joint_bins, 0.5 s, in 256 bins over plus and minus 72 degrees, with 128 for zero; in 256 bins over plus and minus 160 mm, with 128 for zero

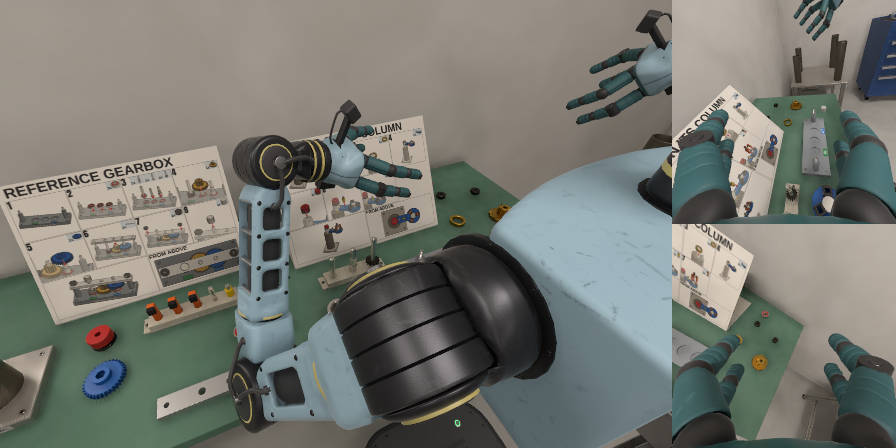R joints 91 124 -51 143 -73 66 -99, 361 -359 375, 77 8 -63, 40 -84 37, 93, tips 19 -54 131, 19 55 132, -19 55 132, -19 -55 132. L joints 19 25 4 135 -88 86 -124, 383 79 320, 20 -93 -31, -97 -15 -18, 112, tips 19 66 131, 19 -66 131, -19 -66 131, -19 66 131. Torso joints 655. Base. Camera -25 327 588, 70 -27 -66, -38 -93 -3

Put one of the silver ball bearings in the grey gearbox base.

99 86 122 113 85 126 161 143 128 138 128 128 120 128 128 120 128 128 136 128 128 128 128 128 128 128 128 255 128 128 128 128 128 128 128 128 128 128 128 128 128 128 128 128
